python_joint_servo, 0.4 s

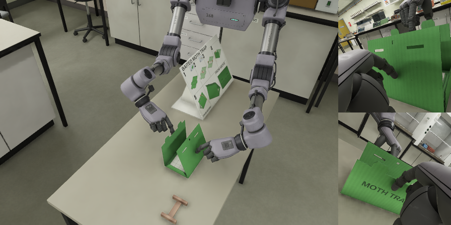R joints 42 -6 66 43 -85 -58, 643 -65 89, 4 27 -96, 37 89 26, 54, tips 16 -1 125, 25 94 126, 5 43 75, -11 40 66, -27 37 60. L joints 43 5 53 58 -78 -53, 649 139 47, -7 -42 -90, -60 74 -30, 54, tips 15 0 124, 25 -93 126, 5 -43 74, -11 -40 66, -27 -37 60. Torso joints 478. Base. Camera 1385 276 921, -69 -29 -67, -40 92 1
right.servo_j([0.734, -0.099, 1.147, 0.758, -1.488, -1.020])
right.gripper.move(0.054)
right.move_thumb(0.016, -0.001, 0.125)
right.move_index(0.025, 0.094, 0.126)
right.move_middle(0.005, 0.043, 0.075)
right.move_ring(-0.011, 0.040, 0.066)
right.move_little(-0.027, 0.037, 0.060)
left.servo_j([0.756, 0.085, 0.928, 1.017, -1.365, -0.928])
left.gripper.move(0.054)
left.move_thumb(0.015, 0.000, 0.124)
left.move_index(0.025, -0.093, 0.126)
left.move_middle(0.005, -0.043, 0.074)
left.move_ring(-0.011, -0.040, 0.066)
left.move_little(-0.027, -0.037, 0.060)
torso.move(0.478)
base.move(0.000, 0.000, 0.000)

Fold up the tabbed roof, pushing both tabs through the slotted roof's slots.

right.servo_j([0.734, -0.107, 1.082, 0.854, -1.403, -1.066])
right.gripper.move(0.055)
right.move_index(0.025, 0.094, 0.125)
right.move_ring(-0.011, 0.040, 0.067)
left.servo_j([0.756, 0.082, 0.929, 1.006, -1.365, -0.929])
left.move_thumb(0.015, 0.001, 0.124)
left.move_index(0.025, -0.094, 0.125)
left.move_ring(-0.011, -0.040, 0.067)
left.move_little(-0.027, -0.038, 0.060)
